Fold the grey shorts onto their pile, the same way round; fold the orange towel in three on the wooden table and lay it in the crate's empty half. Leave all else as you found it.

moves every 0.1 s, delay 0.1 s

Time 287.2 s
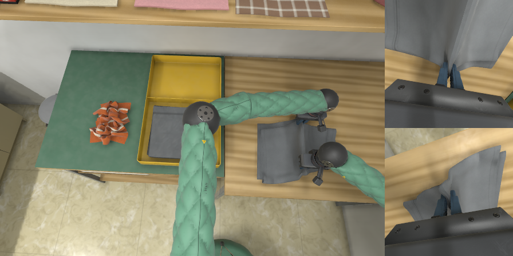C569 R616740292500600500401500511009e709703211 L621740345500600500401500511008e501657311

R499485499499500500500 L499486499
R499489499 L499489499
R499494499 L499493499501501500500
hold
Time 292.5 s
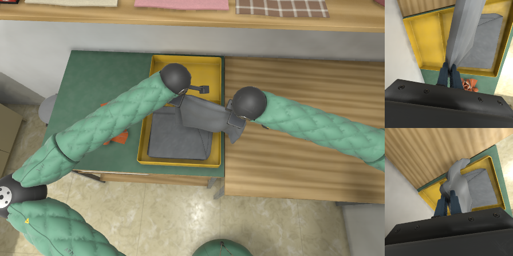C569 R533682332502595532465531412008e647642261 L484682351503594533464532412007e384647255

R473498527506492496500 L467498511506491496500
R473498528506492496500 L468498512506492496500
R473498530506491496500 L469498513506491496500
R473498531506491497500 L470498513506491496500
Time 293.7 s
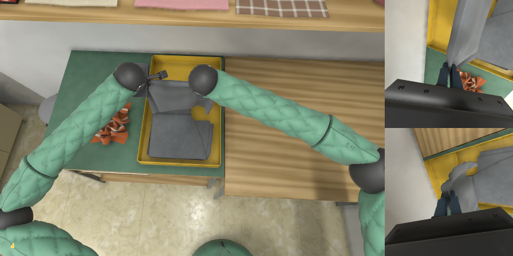C569 R506683361502587549494549413008e613639266 L454683365503587550495550413007e374656240

hold
hold
R501498498
R502498497
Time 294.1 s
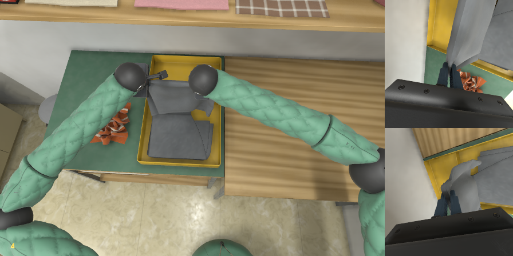C569 R506683361502587549494549413008e613640266 L454683365503587550495550414007e374656239

hold
hold
hold
hold
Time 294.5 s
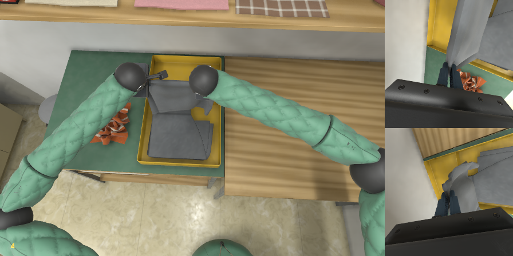C569 R506683361502587549494549413006e613640266 L454683365503587550495550414007e374656240

hold
hold
hold
hold
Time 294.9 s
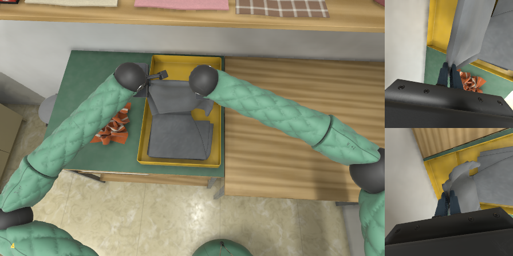C569 R506683361502587549494549413006e613640266 L454683365503587550495550414007e374656240

hold
hold
hold
hold
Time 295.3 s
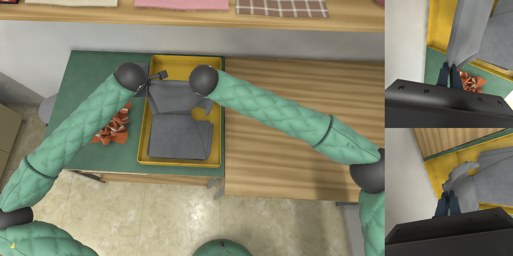C569 R506683361502587549494549413006e613640266 L454683365503587550495550414007e374656240

hold
hold
hold
hold
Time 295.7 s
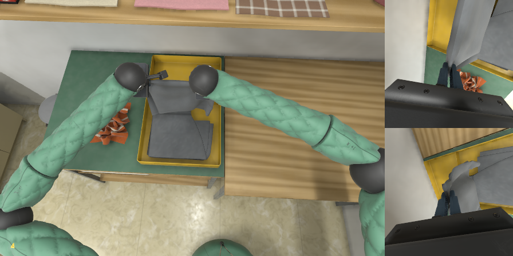C569 R506683361502587549494549413006e613640266 L454683365503587550495550414007e374656240

hold
hold
hold
hold
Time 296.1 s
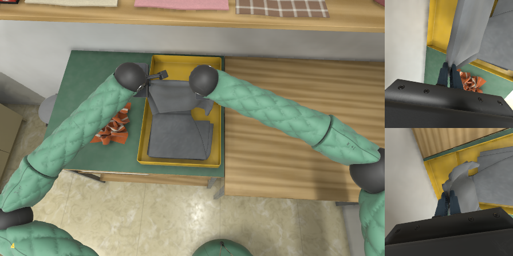C569 R506683361502587549494549413006e613640266 L454683365503587550495550414007e374656240

R502499505502500499500 L501499505502500500500
R502501513505500499500 L501500513505500500500
R502503520507500499500 L501502520507500500500
R502505525508500499500 L501504524508500499500e507495510
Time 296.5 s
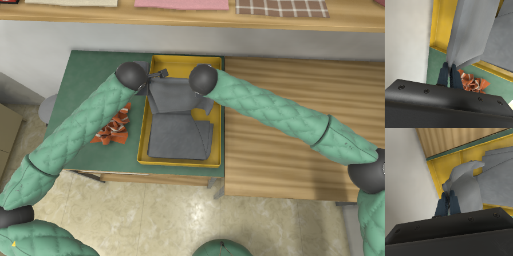C569 R507684366503585553494553416006e612640266 L454684369503584554494554416007e375655241

R502505527509500499500 L501506526509500499500
R502505526510500499500 L501504526509500500500
R502505527509500499500 L502506526508500500500
R503506527508500499500 L502505527508499500500
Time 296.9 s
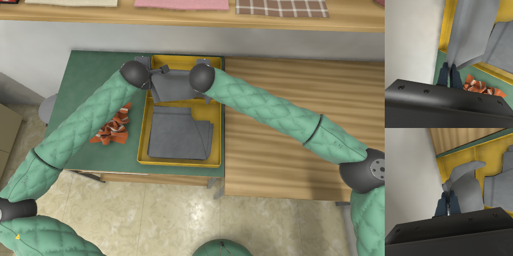C569 R507687378505577563495564423006e608642267 L455687382504577563495564423007e377654244

R503506529507500500500 L502507529506499500500
R503506530505500500500 L502506531505500499500
R503507527504500500500 L502508527505500499500
R502509521505500500500 L502510521504500500500
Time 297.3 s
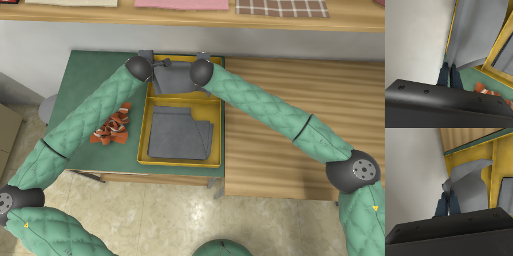C569 R508690390505573569495569428006e601646267 L455690393504573569496569428007e381653251

R502514510 L501515510503500500500
R502519501 L501519501
R501525497 L501525497e505502507
R501527496 L500526496
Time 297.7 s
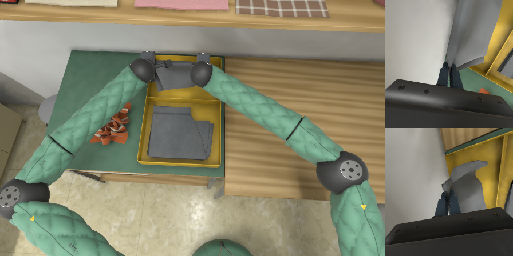C569 R508699396505570571495572430006e597651267 L456700399505570571496572430007e383654254

R501521493 L500519493
R501514487 L500515487
R500507477 L499508478
R499505469 L499505469
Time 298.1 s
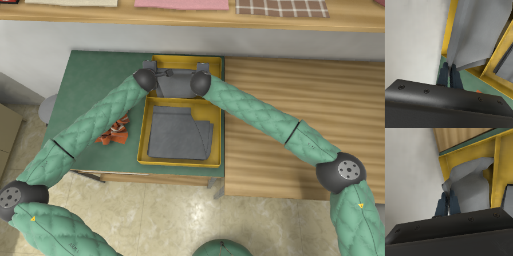C569 R508709393505570572495572431006e600655268 L456709396505570572496572430007e382656252

R499505467 L499505467
R500506469 L499506469
R500509472500500499500e504510500 L499508472501500500500
R500511474e503512500 L499510474
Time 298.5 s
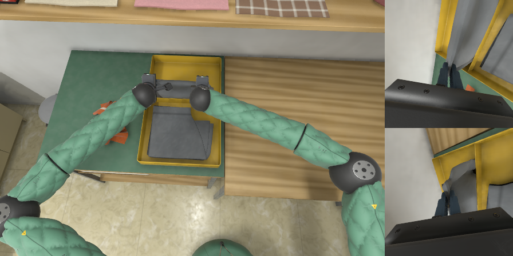C569 R507712379505569572496572431006e608654268 L455712382505569572496572431007e376658243

R499512474501500500500 L498512475
R499511475 L499511475
R500512474 L499512474
R500512474 L499512474501500500500
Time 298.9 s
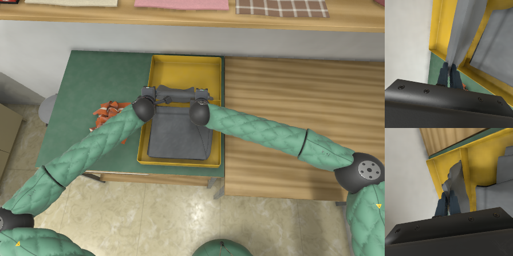C569 R506718368505568573496573432006e613656268 L454718372505569572496572431007e372661235

R500513474 L499513474
R500513475 L500512475501500500500
R500512475501500500500 L499511475
R499512474 L499512474
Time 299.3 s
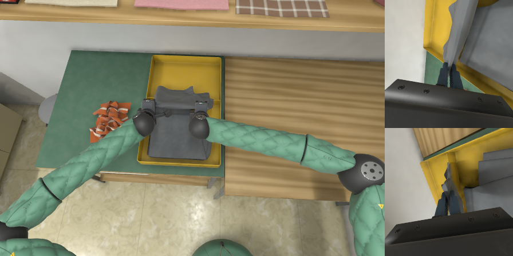C569 R506724357505568573496573432006e617658268 L453724361505568573496573432007e369663228

R499512473 L499511474
R500511474 L499510474501500500500
R500511474501500499500 L499511474
R499511474 L499511474
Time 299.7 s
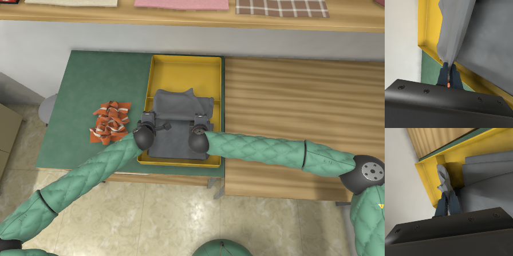C569 R505730346505568573496574432006e619661268 L452730350505568574496574433007e366664220

R499510475 L499510474e497504487
R500511474 L499511474
R500511474 L499510475501500500500
R500512474501501500500 L499511474
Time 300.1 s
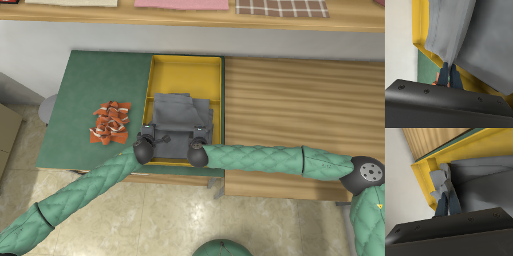C569 R504736335505567574496574433006e620663267 L452736339505567574495574433007e364665212

R500511474 L499511474
R499510475 L499511474
R500509477500500500500 L499509477e498503489
R500508479 L500508479e497504489
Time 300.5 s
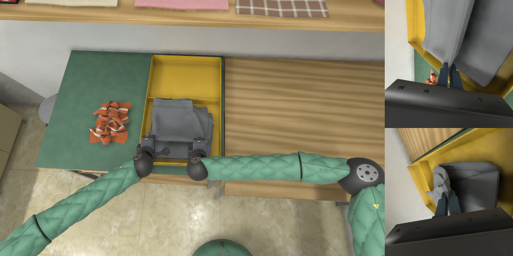C569 R504741326506566575496575434006e620666267 L451741329505567574495574433007e362665205

R500506483 L500506484
R500504487 L500504488
L500500493
R501499498
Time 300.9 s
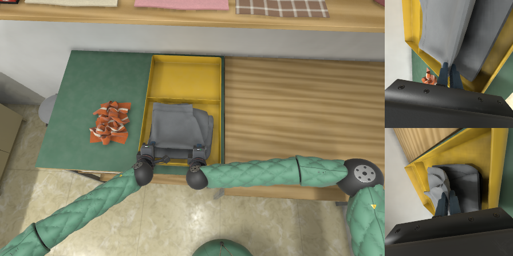C569 R503744319505567574496575434006e620668267 L451744322505567574495574433007e361667200

hold
hold
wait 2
R500500497 L500500497501499500500
R500501496501500500500 L500501496
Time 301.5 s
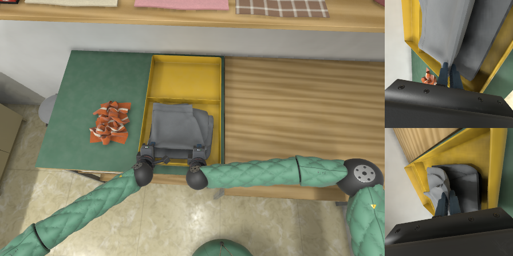C569 R503744318506567574496575433006e620669267 L451744322505567574496574433007e361667199

R500503495 L500502495501500500500
R501503494501500500500 L500503494502500500500
R500504493502499500500 L500504494
R500504493 L500503494502500500500
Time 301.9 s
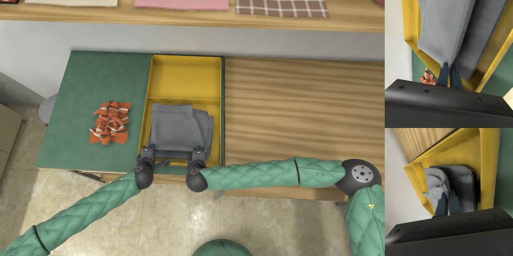C569 R503746317505566575496575435006e620670267 L451747320505565576496576435007e361667198

R500502495501500500500 L500502495
R501501496 L500501496
hold
hold
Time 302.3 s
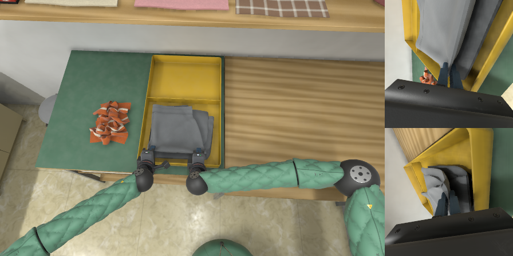C569 R503748315505565576496576435006e620671267 L450748319505564576496577436007e360667198

hold
R501496501501500501523 L501496501500500500523
R501494502 L501494502
R501495501500500500500 L500494501
R500496499500500500516 L500496499501500500521
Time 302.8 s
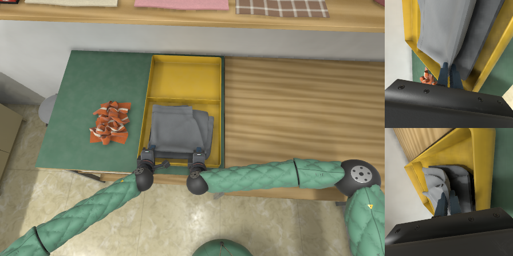C569 R503748316504564577496577436008e620671267 L451748319505565576496576436007e360667198

R500493495 L501494494
R500490490501500500503 L501490489500500499504
R500486485 L500486484
R499484481499500500503 L499484482500500500503e499502483
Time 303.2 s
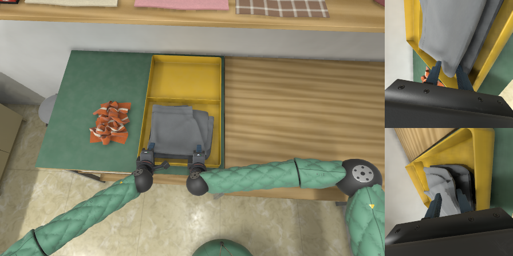C569 R503746315504564577496577436036e620669267 L451746318505564577496577436037e360667195

R500484482 L500484482499500501500e499501485
R500484483498500500503 L500484484498500500500e500499488
R500484485497501500500 L500484485497500500500e499497488
R499484485497501500500 L500483485497500500505
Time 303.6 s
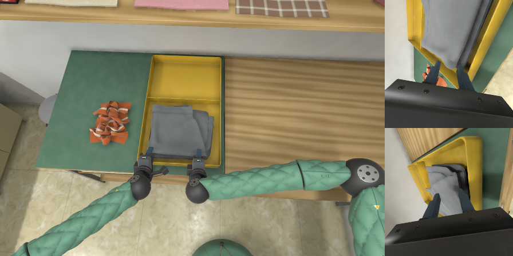C569 R503739307504565576496576435042e621666267 L450739310505566575496576435040e359667186

R499483485497500500500 L500482485497500500500
R500483486497500500500 L500484487497500500500
R501489492 L500489492
R501496497500500500503
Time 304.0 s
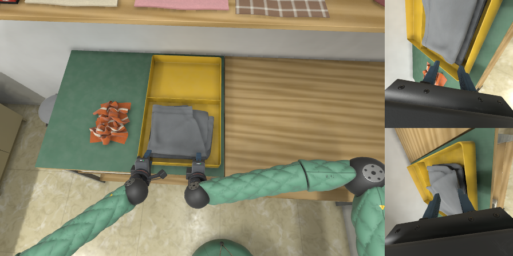C569 R502733301505568573495573432042e622663267 L450733305505569572496573431045e359665179

L501499499
L501499499
hold
hold
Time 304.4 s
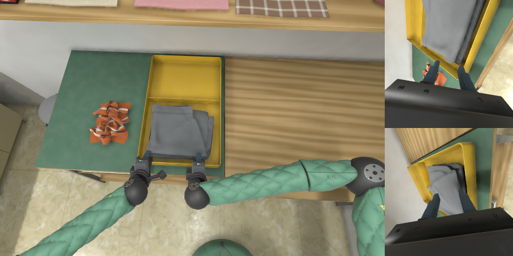C569 R502731300505569572495572431045e622663267 L450731304505569572496572431045e359665179

hold
hold
L502498499
hold
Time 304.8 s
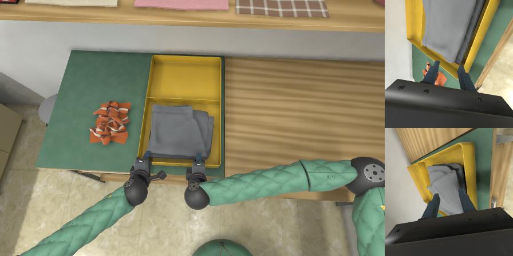C569 R502731300505569572495572431045e622663267 L450731303505569572496572431045e359665179

hold
hold
B500501500
B498506500
B497512500
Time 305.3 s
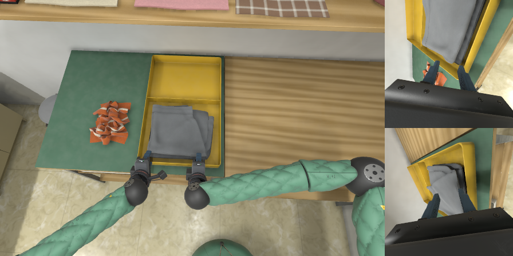C569 R502731300505569572495572431045e622663267 L450731303505569572496572431045e358665179

B496517500
B494523500
B493529500
B492532500
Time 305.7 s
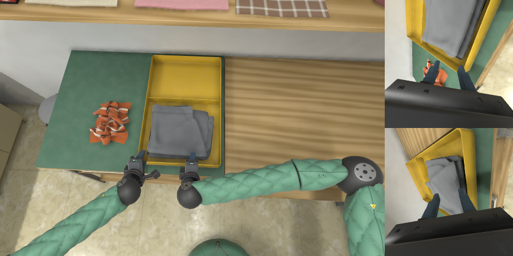C569 R494731301505569572495572431045e613663268 L442731304505569572496572431045e351665179

B491535500
B491539500
B491540500
B490541500
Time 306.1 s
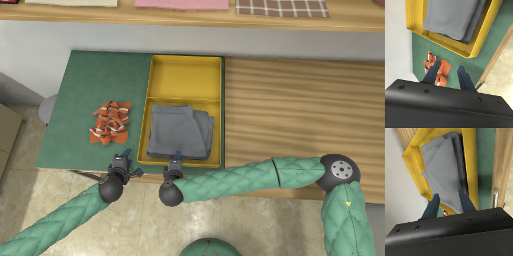C569 R481731303505569572495572431045e598663270 L429731306505569572496572431045e335665182

B490540500
B490539500
B491538500
B491535500
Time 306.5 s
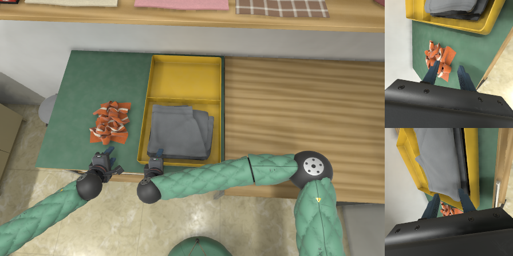C569 R460731305505569572495572431045e580663272 L408731309505569572496572431045e317665184

B492530500
B494526500
B495520501
L502498499 B496514501
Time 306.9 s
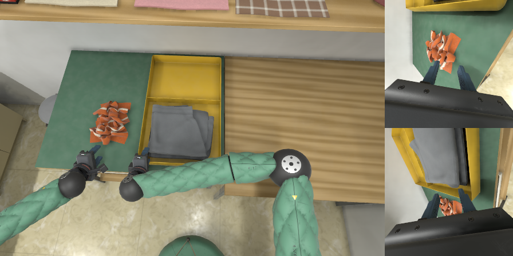C569 R446731307505569572495572431045e567663274 L394731310505569572496572431045e303665186

B498509500
hold
hold
hold
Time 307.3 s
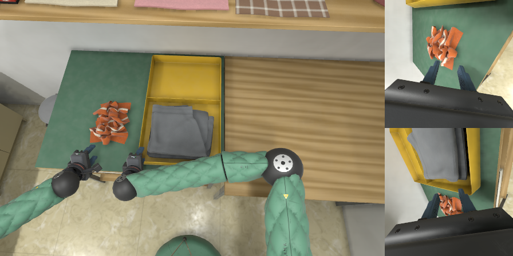C569 R442731308505569572495572431045e562663275 L390731311505569572496572431045e299665187

hold
hold
B502500503
B508500514
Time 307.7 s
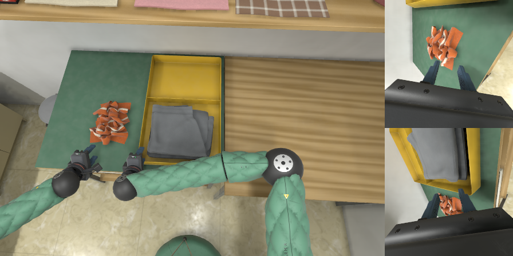C569 R442731308505569572495572431045e562663275 L390731311505569572496572431045e299665186

B517500529
B526501544
B533502555
B535502558
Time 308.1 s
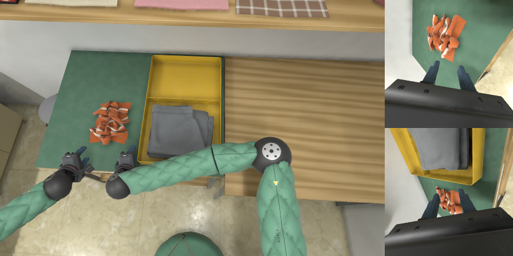C569 R431731310498569573501573431045e553663288 L378731309499569572502572431045e298665178

B535502558
B531501553
B523501541
B514500524
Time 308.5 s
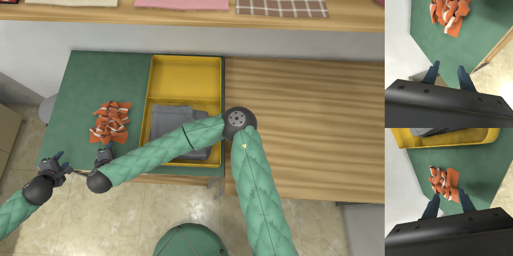C569 R407732313486569571513572432045e532663311 L356732303487570571514572432045e299664159

R502497498
hold
hold
hold
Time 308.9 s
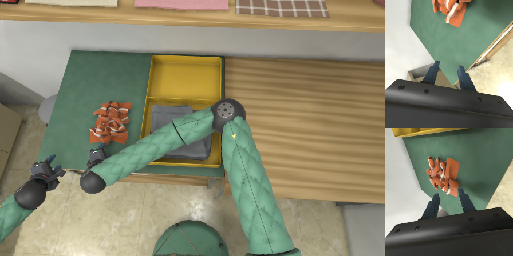C569 R402731312483569571516573433045e526662316 L351731300484569570517572433045e300665154

hold
R502499503497501501500 L503499505497501499500
R503498505493503502497 L507498510494502497500
R504499509489505503500 L510499515491503495500
